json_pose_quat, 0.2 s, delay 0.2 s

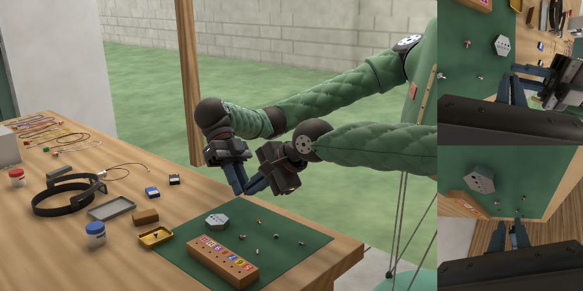R 709 391 84, -30 67 -68, -74 -61 -28, 18. L 689 404 92, 61 -42 -68, 30 -67 68, 5. Camera 732 1359 568, 2 -93 -36, -100 0 -7
{"right": {"position": [0.709, 0.391, 0.084], "rotation": [0.279, -0.851, 0.339, 0.287], "gripper": 0.018}, "left": {"position": [0.689, 0.404, 0.092], "rotation": [0.312, 0.878, 0.259, 0.253], "gripper": 0.005}}

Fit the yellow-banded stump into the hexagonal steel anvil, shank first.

{"right": {"position": [0.723, 0.363, 0.103], "rotation": [0.280, -0.851, 0.339, 0.287]}, "left": {"position": [0.690, 0.405, 0.093], "rotation": [0.304, 0.883, 0.260, 0.246], "gripper": 0.006}}
